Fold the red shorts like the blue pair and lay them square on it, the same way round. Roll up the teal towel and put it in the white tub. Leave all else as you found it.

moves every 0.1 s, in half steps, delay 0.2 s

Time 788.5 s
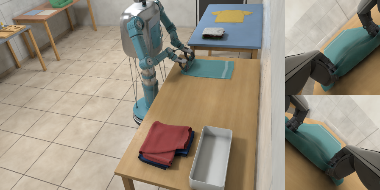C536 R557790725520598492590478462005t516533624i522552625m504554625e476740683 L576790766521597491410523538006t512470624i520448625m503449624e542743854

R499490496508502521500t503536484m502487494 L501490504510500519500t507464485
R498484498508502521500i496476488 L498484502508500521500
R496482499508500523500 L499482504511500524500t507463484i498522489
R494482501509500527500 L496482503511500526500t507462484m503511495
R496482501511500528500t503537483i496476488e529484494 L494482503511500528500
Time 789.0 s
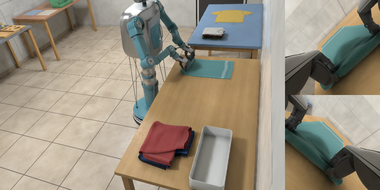C536 R557788725508600497592492461004t517532625i522551626m506552625e479739682 L575788767508600496408509539005t512470624i521451625m502451624e545741852

R494482501511500528500e529484494 L493482503511500528500i498522489
R492482501511500528500t503538483m499489494e528486497 L493482503511500528500m500512494
R493484503511500528500 L493482503513500528500t507461483
R493486503512500530500t503539483i496477488m498489495 L493486503513500528500m499512494
R493490503512500530500t503540482 L493490503512500530500
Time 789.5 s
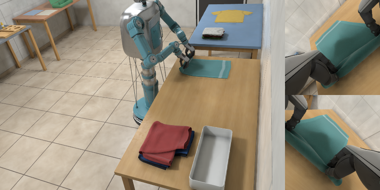C536 R554783726483598508590518462004t517531625i522549625m507550625e486735681 L573784768483598507409482538004t513471625i521453625m506450625e551739847

R492492501512500530500m499489495 L493492505512500532500t507459483m498512494
R492492501512498530500t503541482i496477488m503489495 L493492503514500532500i497521489
R491492504512500532500 L493492503514502530500
R493494503512500530500 L493494503511502528500t507458482m501513493
R494496503508500519500t503543481m501489494 L494496503508500519500t507457482
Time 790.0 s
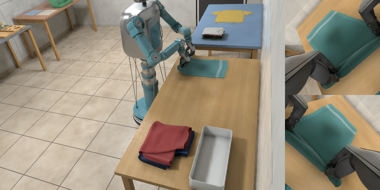C536 R551780727457589518582546466003t516530626i522548625m503548625e493733683 L570780769457589518418454534004t512472625i521454624m504452625e555737840

R498498500 Le507494497
hold
hold
hold
hold
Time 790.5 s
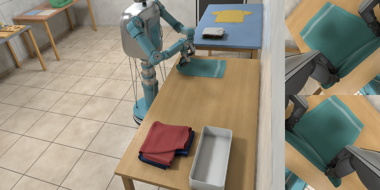C536 R549778728445580523574559469003t516529626i521547624m503547625e496732684 L568779770446581523425441531004t512473626i521455624m504453625e557735837

R506504497505500513500 L506504499504500511500
R509510494511500524500 L511510496509500525500
R513512493512500530500 L515512495512500532500t507456481
R513512493511500528500 L515510495512500530500
R517512493508500519500 L515512493507500517500
R519514492 L519514492
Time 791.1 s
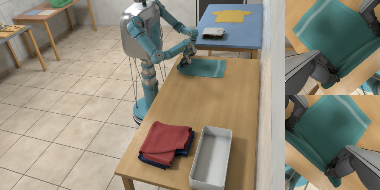C536 R550780727437573527567569472002t516529626i521547624m503547625e501731687 L569780770437573526433432528003t512473626i521456624m504453625e559734831

R521516492 L523516492
R523518492500498498500 L523518492
R522518490499500494500 L522518490499500496500
R522520490497500493500 L523518492497502493500
R521520490496500491500 L523520492496500491500
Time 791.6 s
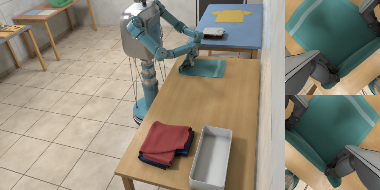C536 R556783725429564530559577475002t516529626i521546624m503547624e507729691 L574784767429564529441424525003t512473626i521456623m504453625e561731824

R521518492496500491500 L521520492497500493500
R513512493 L513512495
L504504499500500498500
L500500500500500498500
hold
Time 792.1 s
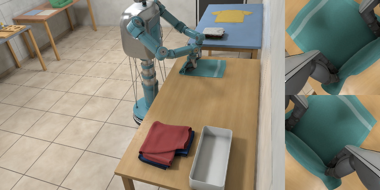C536 R561788723433569528563572473002t516529626i521547624m503547625e508728693 L579788765433569528437427527003t512473626i521456624m504453625e561731822

hold
hold
R500500500493500487500t503539484i497483491m502493496 L502500502493500487500t507460484i498515492m501508495
R502500500489500476500t501520493i499503500m501508500 L502500500489500476500t505478493i500496500m500493499
R502500500488500470500t499496498i500521501m500521501 L500500500488500470500t503502498i501475503m499477500
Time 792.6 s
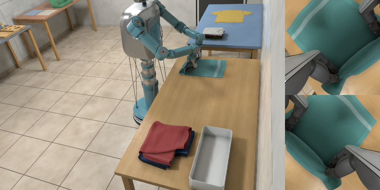C536 R561788723434569528564572473002t516529626i521547624m503547625e508728693 L580789765434569528436428527003t512473626i521456624m504453625e561731822

R502498498488500470500t498486499i500525501m499525502 L502498500488500470500t503512499i500469502m499475500
R502498498488500470500t498481499i499522499m499519499 L502498500488500470500t503517500i499476499m498479499
R504496499488498470500i499515499m500513499e471506477 L502498500488500470500t502515500i499485498m499487500
R504496499489498472500t500496500i500507499 L502498500489500472500t500505500i500489498m499491500
R504498499489500474500m500503500 L504500497489500474500t499500500i500492499
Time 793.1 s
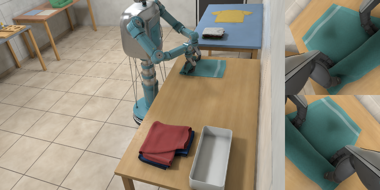C536 R562788722456588519581548466039t515518624i521573626m504572626e500732687 L581788765456588518419453534040t515482625i521427625m504426625e558735832

R504498499492500477500i501500500 L504500497490500478500
R504498499492500481500i500499500m500499500 L504498497492502481500t500498500i500498500m500500501
R504498499493500485500t500501500 L504498499493502485500i500503501m500502500
R504500497495500487500i500499500 L506498499493500487500i500505501m500504500
R506500497496500489500 L506498499496500489500t500491499i500505501m500503499
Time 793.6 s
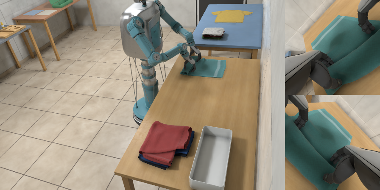C536 R564788721476597510589526463045t515517625i521577625m504577625e494734684 L583788764476597510411474538049t515483624i521418624m504420625e555737839

R504498499496500491500 L504498497496500491500t501480496i500511499m500505499
R500488500496500491500 L500490500496500491500t502473493i500515498m501508498
R496478501496500491500 L496478503496500491500t501484496i500511498e502496512
R492474501497500493500 L493472503497500493500t500496500i500504500m500505500e504494511
R491474504497500493500 L490474502497500493500t499505503i500499501e500496512
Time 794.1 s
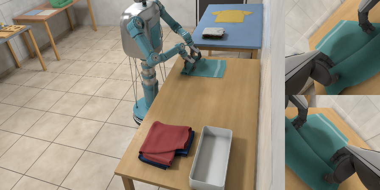C536 R565786721486599506591516462044t515517625i521576625m504576625e491734683 L584787763486599506409485539017t516462620i521433624m504428624e554738842

R479482510496500491500 L479482508497500493500t499506503i500497501
R464492515496500491500 L464492515496500491500t499505502i500498501m500501501
R456496516497500493500 L457498518496500491500
R457498518497500493500 L454498517497500493500t500503501
R457498518497500493500e475508495 L456498516499500492500t500510501i500499500m500499500
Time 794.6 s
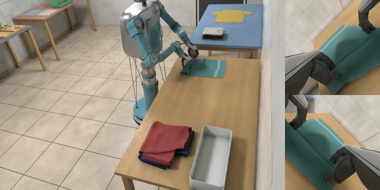C536 R560781723494600503592507461044t515517625i521576625m504576625e487735681 L579782766494600502408493539019t515466623i521432625m504431625e552738847

R460498516497500493500e477506494 L460498516499500492500t500515501i500493500m500493500
R474500511 L476500511t500514501i500492500m500492500
R491500504500500498500 L491500504
L500500500500500500500
L500500500
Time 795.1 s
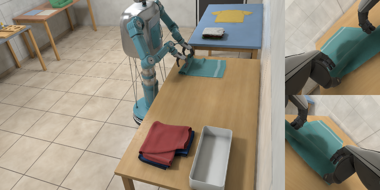C536 R551781727499600500592501461044t515517625i521576625m504576625e480737680 L570781769500600500408500539038t515479624i521426625m504426625e547740853

hold
hold
hold
hold
R494514503499500496500 L502514500497500496500
R491526504497500493500 L502526498497500493500
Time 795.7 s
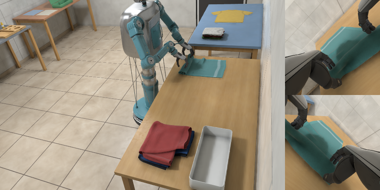C536 R551781727500600500592500461044t515517625i521576625m504576625e480737680 L570781770500600500408500539044t515483624i521424625m504424625e547740853

R489532504497500493500 L498532500496500491500
R493530503497500493500 L496528501496500491500
R496526501497500494500 L498526502
R500520500499500496500 L500522500
R502518500500500498500 L500520500500500498500e500500500
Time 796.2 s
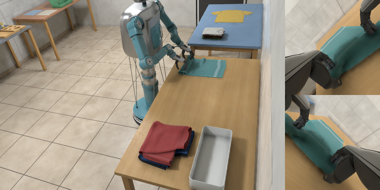C536 R549787728505600498592494461044t515517625i521576625m504576625e476739682 L570788769507600497408507539044t515483624i521423625m504423625e544741854

R500520500 L500518500
L500514500i500500501m500500501
Ri500500501
R499510496 Li501499501
Rm500500501 Lm500498502
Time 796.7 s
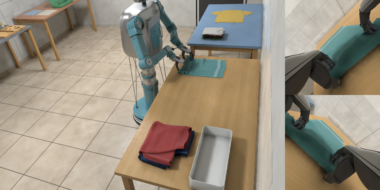C536 R550790728508600497592491462044t515517625i521577625m504576625e475740683 L570790769509600496408509539043t515483624i521425625m504425625e543742854

hold
Rt500505500i500494500m500496501 L500512500t500495500i500505500m500504501
R501510496500500502500m500495500 L504512499500500502500m500505500
R503510495t500505500i500494500 L504512499t500495500i500505500m500505500
R503512495498500502500t500505500i500494500m500495500 L502512500500500502500t500495500i500505500m500505500
R503512495498502500500t500505500i500494500m500496500 L502512500502500500500t500496500i500504500
R503510495t500505500i500494500m500496501 L504512499502500500500t500496500i500504500m500504500
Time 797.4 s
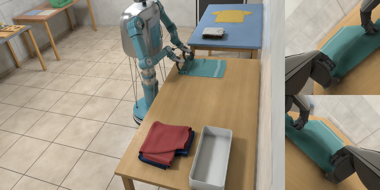C536 R551790727510599497592490462034t515522625i521571626m505571625e475740682 L571790769510599495408511539033t515478624i521430625m504430625e543742854

R501510496500500500500t500505500i500494500m500496501 L504512499500500500500t500495500i500504501m500504501
R503512495498500498500t500505500i500494500m499496501 L504512499500500500500t500495500m500504501
R503512495498500498500t500505500i500494500m499495500 L502512500500500498500t500495500i500504501m500503501
R501512496498500498500t500505500i500493500m500495500 L502512500500500498500t500494500i500505500m500504501
R501512496497500496500t500506500i500494500m500495500e502498498 L504512499499500496500t499494500i500506500m500504501
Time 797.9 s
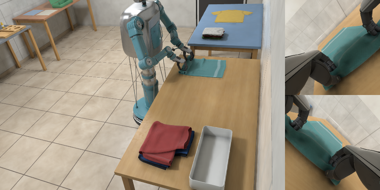C536 R553790727513599495591486462020t515529625i521564626m504564625e475740683 L573790768513599494409514538022t516473625i521437626m504437625e543742854

R501512496497500496500t500506499i500493499m500495500 L504512499499500494500t499493499i500506499m500504500
R501512496497500494500t499506499i500498499m500495500 L504514499497500493500t499497499i500506500m500505500
R501512496496502491500t499506499m500495500 L504514499496500489500i500501500m500505500
R501512496496502491500i500501500m500495500 L504514501498500490500
R501512496497500496500t500501500m500495500 Lm501505500
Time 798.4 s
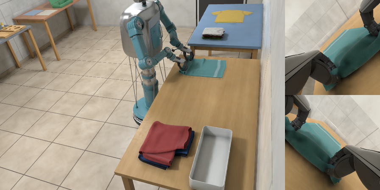C536 R554790726520598492590479462008t516535625i521558625m504557625e475740683 L574790767520598491410522538016t515473625i521443626m504442625e542742855

Rt500507498i500497499m500498499 L504514501500500500500t500489498i500505499m501502499
Rt502520493i499489496m500494497 Lt502477493i500513495m501506497
Rt503532485i499482492m500490494 Lt503465487i499520491m501510495
Rt504534483i499480491m501488494 Lt503463484i498522489m500511494
Lt503467485
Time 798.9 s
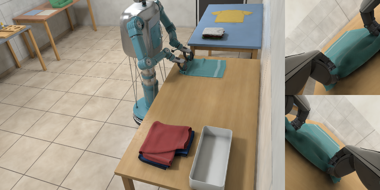C536 R554790726524597491589474463003t516537624i521555624m504555625e474741683 L574790767524597490411526537010t516470625i521445625m504444625e540743855

Rt503532484
Rm500490495 Lm501511495
L500514502t503469486i497521490
R501508496 Lm501512495
R501500494502502510500m501490495 L502506502506500509500t503468486
R503492493506502519500 L504498501510500519500i498522490
